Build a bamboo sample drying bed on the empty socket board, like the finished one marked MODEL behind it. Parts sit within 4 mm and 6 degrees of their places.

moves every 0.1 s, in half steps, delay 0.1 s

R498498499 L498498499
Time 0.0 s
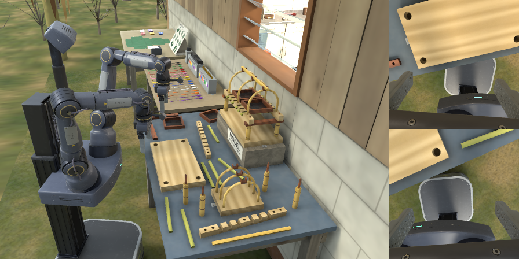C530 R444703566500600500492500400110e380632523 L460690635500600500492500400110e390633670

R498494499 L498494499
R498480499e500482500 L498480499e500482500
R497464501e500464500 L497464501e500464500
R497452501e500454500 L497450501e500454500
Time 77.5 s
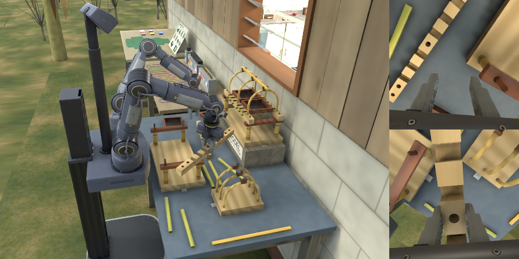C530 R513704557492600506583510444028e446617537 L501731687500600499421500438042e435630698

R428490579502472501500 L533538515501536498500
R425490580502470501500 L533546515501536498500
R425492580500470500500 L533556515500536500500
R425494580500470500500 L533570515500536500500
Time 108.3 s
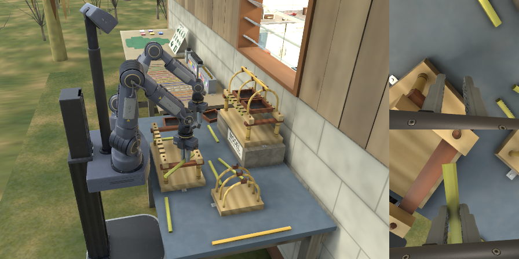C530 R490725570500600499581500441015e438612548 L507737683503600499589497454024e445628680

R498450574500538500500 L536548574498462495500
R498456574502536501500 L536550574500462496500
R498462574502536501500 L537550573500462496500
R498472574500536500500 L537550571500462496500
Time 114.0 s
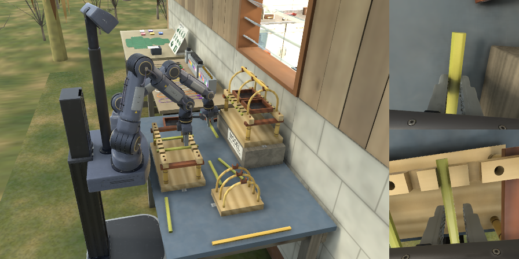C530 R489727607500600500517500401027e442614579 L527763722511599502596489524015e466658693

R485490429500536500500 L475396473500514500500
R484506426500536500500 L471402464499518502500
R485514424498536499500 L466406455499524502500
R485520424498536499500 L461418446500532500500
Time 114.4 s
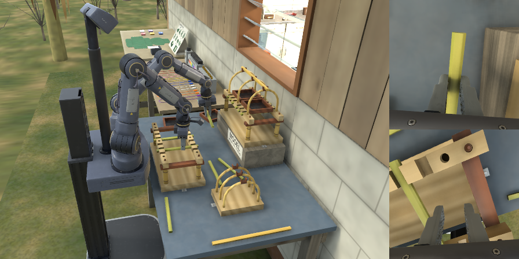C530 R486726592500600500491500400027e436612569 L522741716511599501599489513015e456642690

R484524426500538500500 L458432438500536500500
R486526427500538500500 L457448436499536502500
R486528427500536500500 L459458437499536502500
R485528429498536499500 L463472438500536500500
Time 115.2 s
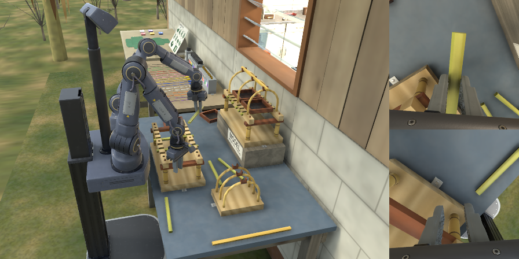C530 R480738561500600500441500419027e439612561 L506724691510599496591489461015e436624684

R485534429498536499500 L463496438500536500500
R485534429498536499500 L465498439500536500500
R484536426500536500500 L463500438500538500500
R486538427500536500500 L463500438500536500500
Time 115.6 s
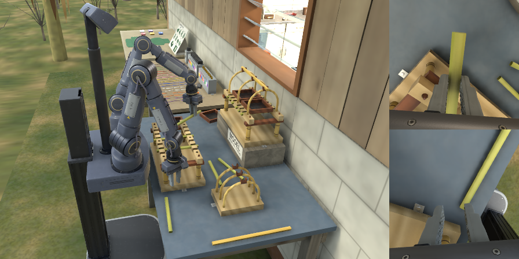C530 R477746546500600500421500438027e448614556 L499724678508599494577489437015e430620682

R486540427500536500500 L464500441500536500500
R484544426500538500500 L464500441499538502500
R485546429498536499500 L464500441499536502500
R484552431497536501500 L462502440500536500500
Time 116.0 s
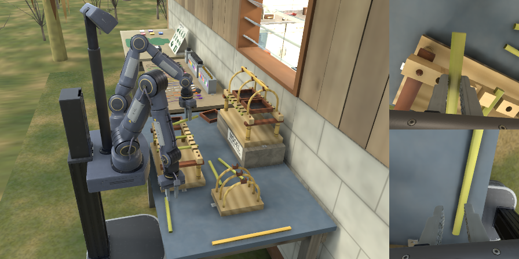C530 R475755530500600500408500462027e459620545 L491724665506599492557490419015e426618681

R484558431500534500500 L462504440500536500500
R486554449500526500500 L464508441500536500500
R490544469500516500500 L466512442497534501500
R494524488 L471520458497526501500
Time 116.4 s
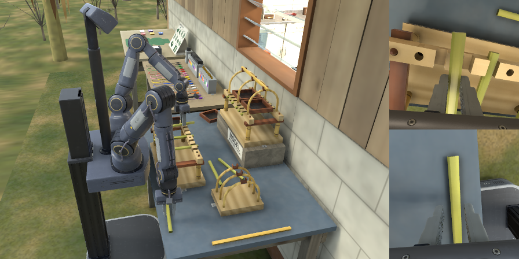C530 R473767518500600500402500482027e467629530 L484726652504599491534490406015e425617679

L482522474500518500500
L491514491
hold
L497500501
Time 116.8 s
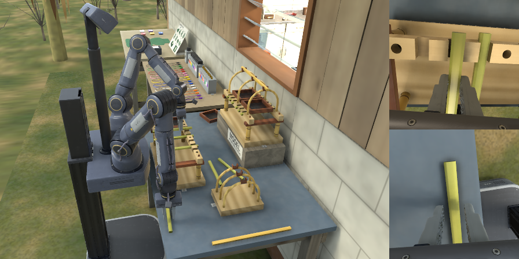C530 R472769517500600500401500483027e468632526 L481729647502599490523490403015e427618678

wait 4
R499500502 L498500504
hold
hold
R497498501
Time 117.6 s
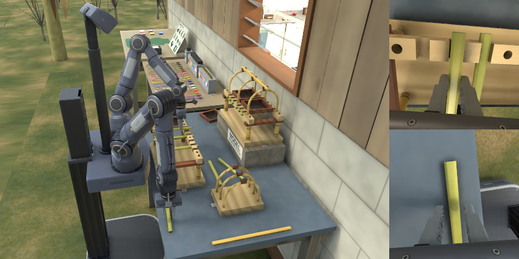C530 R473769517500600500401500483027e468632526 L481729647502599490523490403015e427618678

hold
L497498501504500502500
L496498500510500502500
L496500500514500502500
L495500502516500503500
L497498501512500503500
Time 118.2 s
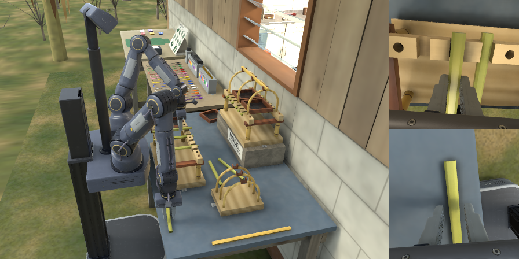C530 R472769517500600500401500483027e468632526 L481730647501600496523496403015e429618675

L497498501506500501500
hold
hold
hold
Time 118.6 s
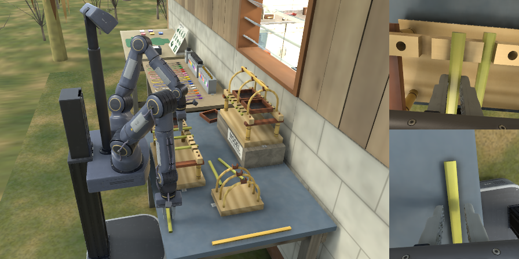C530 R473769517500600500401500483027e468632526 L480730647500600502524502403015e430618673

L497502501
L498504499
L497508501
L499510502e512506503
L499510502
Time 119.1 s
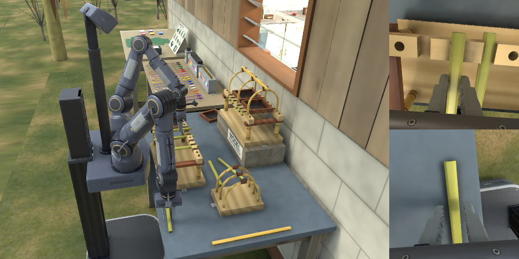C530 R472769517500600500401500483027e468632526 L480731647500600502523502403015e430618673

L497508501
L497510501
L497510501
L497510501
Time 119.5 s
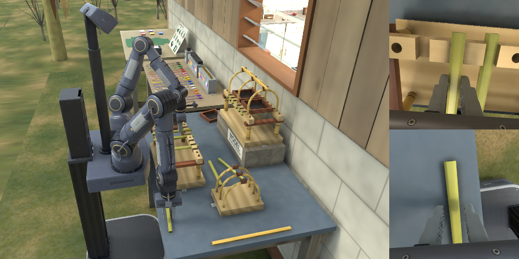C530 R472769517500600500401500483027e468632526 L480733647500600502524502403015e432619673

L497510501
L497510501
L497510501
L497508501
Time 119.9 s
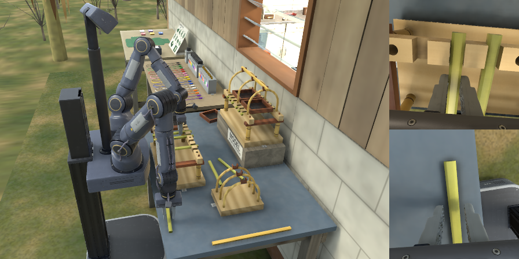C530 R472769517500600500401500483027e468632526 L480735647500600502524502403015e434619672

hold
hold
R499512502 L497500501500500500510
R499524502499502497500 L497500501500500500509
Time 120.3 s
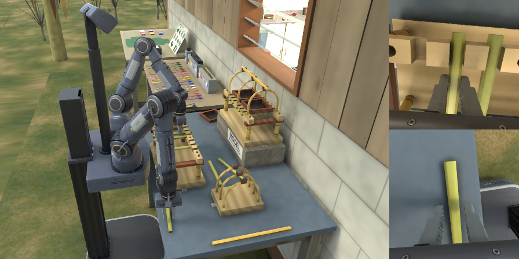C530 R472769517500600500401500483027e468632526 L480736647500600502524502403015e435620672

R497528501
R497524501
R499514502
hold
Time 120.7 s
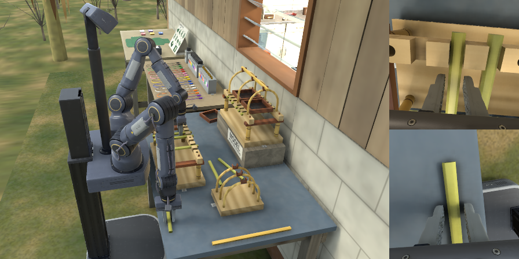C530 R473774517501600500401501484027e470637521 L480737647500600502523502403024e435620672

hold
R496498503500500500473
hold
R497498501
hold
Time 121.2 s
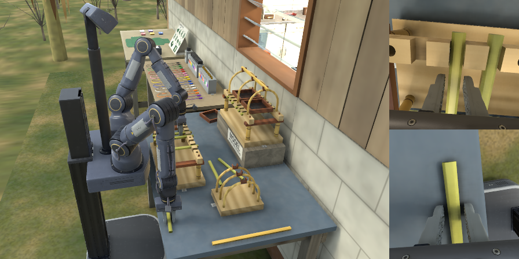C530 R473775517501600500401501484027e470638520 L480737647500600502523502403024e435620672

hold
hold
hold
hold
R497476501 L499474502
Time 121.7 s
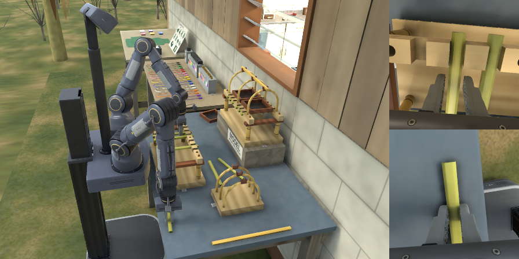C530 R473775517501600500401500484015e470638520 L480736647500600502523502403024e435620672

R497448501 L503450508501498498504
R497420501 L516440536502496496500
R500402500 L530446567501496494500
R501394503e418426576 L541466590501494494500
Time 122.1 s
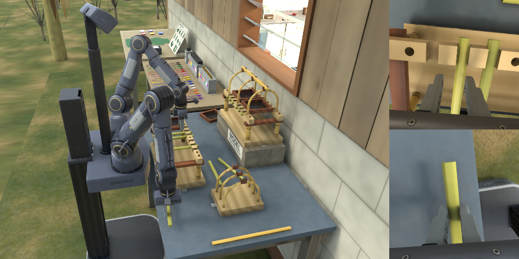C530 R472763517501600500401501484015e466629529 L483727652501600503525502403028e429618674

R498396504e387436542 L544488594502492492500
R497406501499498502500e366452503 L541502586502492492500
R496414503502498501500e343478457 L538508580502494492500
R498420508502496501500e334506421 L538514580503494493500
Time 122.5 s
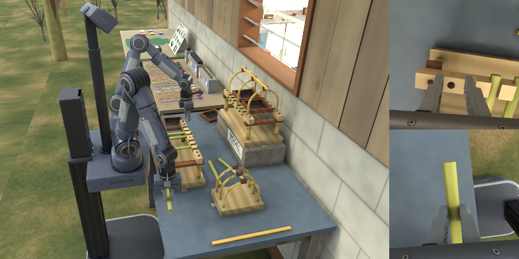C530 R473742518501600500401501483015e443616538 L492725670506600503530501405028e427618681

R503418521499486502500e351528418 L543518587504494491500
R509420533496478500500 L547522593502494490500
R515444552498470499500 L550526601502492490500
R515474562500464500500 L547526597502492490500
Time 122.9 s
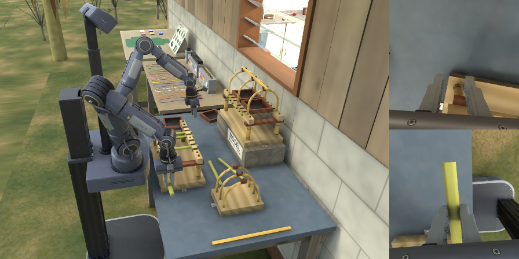C530 R474726524501600500404501472015e412619523 L502729689512599506535501406028e432622685

R515490567500462500500 L549528598502492490500
R515496567500462500500 L548530600505492489500
R514498564500464500500 L546532595504494491500
R514500564500462500500 L548534596504494491500
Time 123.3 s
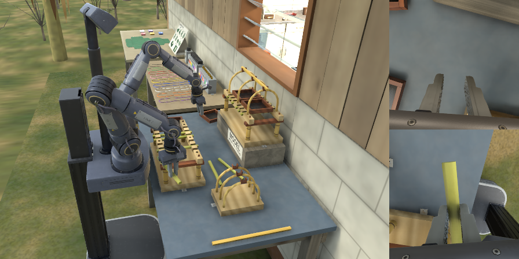C530 R477724537500600500415500447015e414619523 L512735710518598509540501408028e439629692

R514500564500462500500 L548536596502492490500
R513498566501462498500 L548536596502492490500
R513498566503462499500 L549540594504492491500
R512498563502464501500 L548542591504494491500
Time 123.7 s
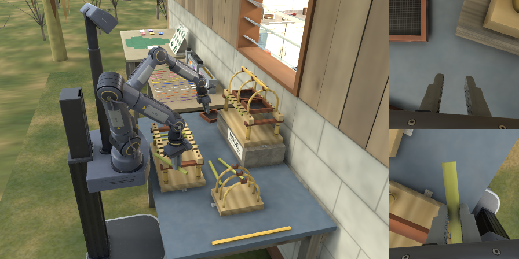C530 R481724551501600499433500425015e422617527 L523743731523597512545500411028e447640700

R515500562500464500500 L548546587504494491500
R515500562500464500500 L547552582504494491500
R512500563500464500500 L548560576503494493500
R514498564502464501500 L543564564503496495500
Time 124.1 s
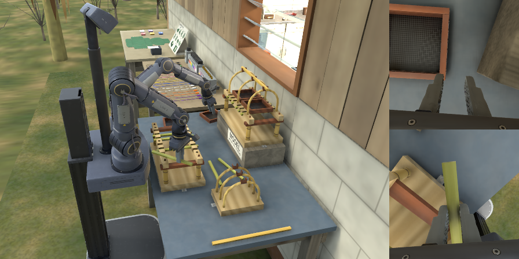C530 R484724565500600499456499410015e431615534 L533754750528595515549500413028e455657708

R514498564503462499500 L531556541
R512498563500462500500 L520544523502498496500
R513498561500464500500 L510520507
R513500561500464500500
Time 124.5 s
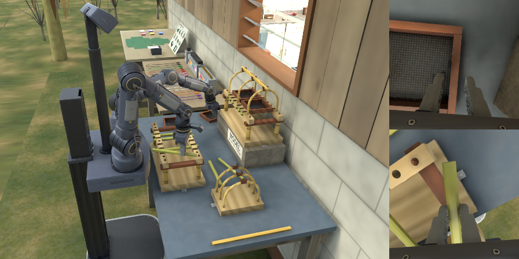C530 R487724579500600499482499402015e438613543 L539766758530594517551499414028e460676712

R513500561503464499500
R513502561503464499500
R514506560500464500500e530504554
R514514555500466500500
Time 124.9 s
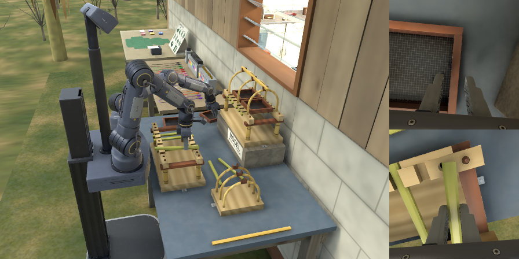C530 R490724593500600500509500400015e445613552 L539766758530594517551499414028e461677712

R510526540500476500500
R504530520500488500500
R500518504
R498504499
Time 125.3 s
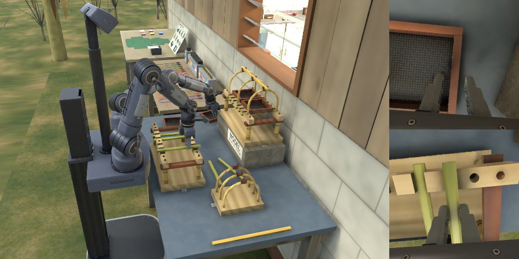C530 R492730600500600499524499403015e451615562 L539766758530594517551499414028e461677712

hold
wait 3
L500496496
R498500495
hold
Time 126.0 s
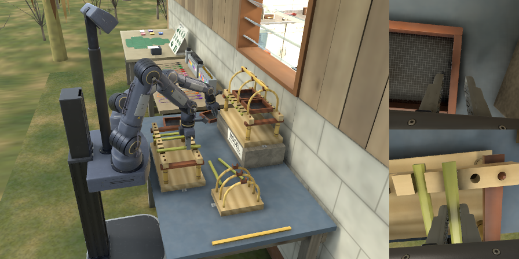C530 R492730600500600499524499403015e451615563 L539766758530594517551499414028e461677712

hold
hold
hold
R499502502503500499500
R499506502
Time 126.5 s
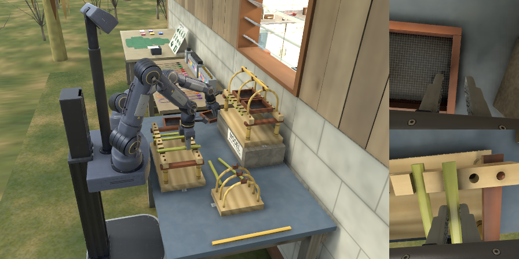C530 R492730600500600500524499403015e451615563 L540766758530594517551499414028e461677712

R498510499
R498510499
R498510499
R498510499
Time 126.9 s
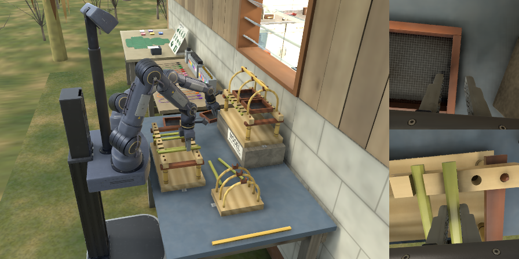C530 R492732600500600500524500403015e452616564 L540766758530594517551499414028e461677712

R499510497
R499508497
R498508499
R498510499
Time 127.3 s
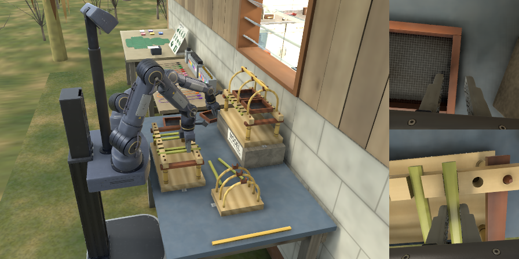C530 R492734600500600500524500403015e454616565 L540766758530594517551499414028e461677712

R499510497
R497508496
hold
R498500499
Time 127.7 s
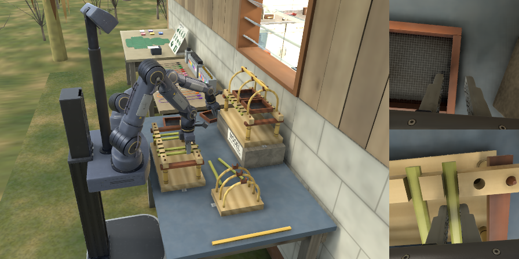C530 R492736600500600500524500403015e455617566 L540766758530594517551499414028e461677712

hold
hold
R499500497501500498510
R499500497501500498509
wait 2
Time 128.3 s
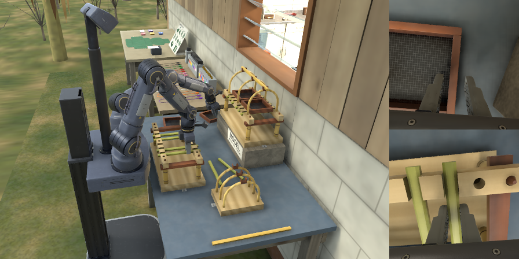C530 R492736600501600501524500403021e455617566 L540766758530594517551499414028e461677712

hold
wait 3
R498492499
R498472499
R500448500500496500500
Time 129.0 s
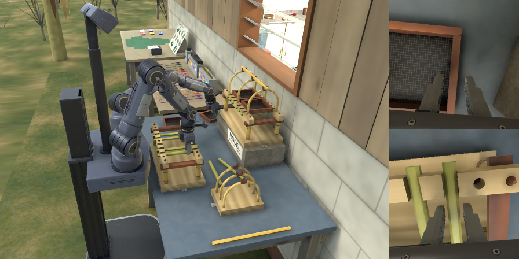C530 R492736600501600501524500403024e455617566 L540766758530594517551499414028e461677712

R510424502500488500500
R519420507500480500503
R527442513500472500500
R533470515500466500500
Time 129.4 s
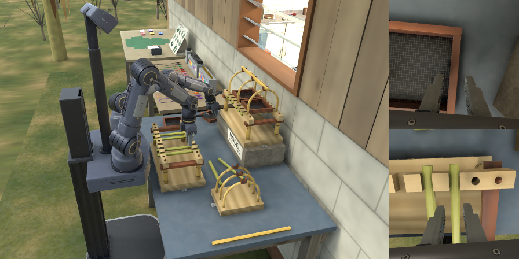C530 R494722601501600501531500405024e449614559 L539766758530594517551499414028e461677712

R534494516499464502500
R533506514500462500500
R533512515500464500500
R533518515500464500500
